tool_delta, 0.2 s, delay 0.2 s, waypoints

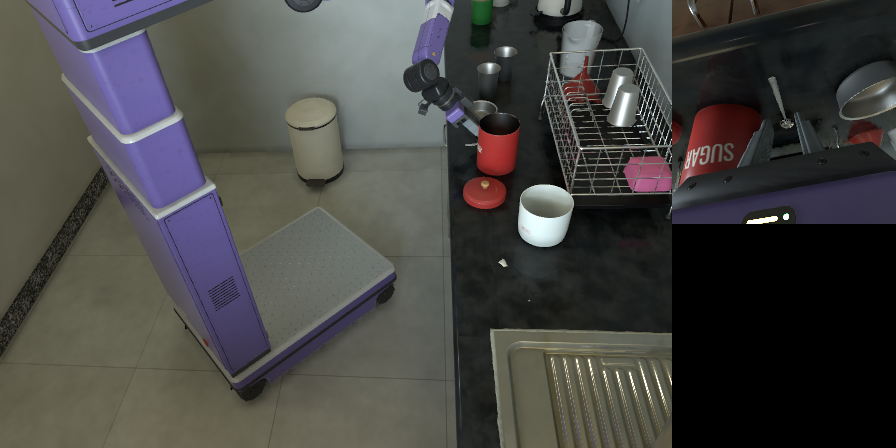R 306 994 1370, 67 74 -5, 9 -1 100, 34. Camera 1859, -9 69 72, 99 12 0

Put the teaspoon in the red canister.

R520500522501500499500
